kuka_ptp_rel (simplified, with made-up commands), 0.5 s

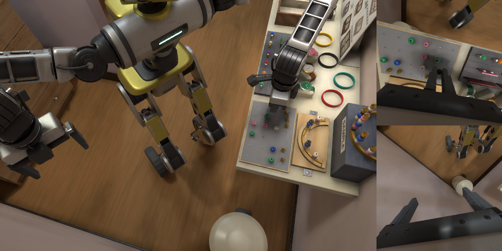R joints 36 116 -8 120 -56 104 -155, 252 -392 272, 0 0 -100, 0 100 0, 110. L joints 109 51 -114 122 -84 76 -74, 368 192 70, 0 0 -100, -63 78 0, 12. Torso joints 354. Base. Camera 627 -238 812, -43 20 -88, 56 82 -9

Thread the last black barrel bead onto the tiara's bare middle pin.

R: PTP_REL {A1 0.06, A2 0.03, A3 0.02, A4 0.00, A5 0.05, A6 0.04, A7 0.00}
L: PTP_REL {A1 1.78, A2 -8.15, A3 2.93, A4 -24.78, A5 8.53, A6 6.01, A7 -17.17}
L: GRIP(9.5)
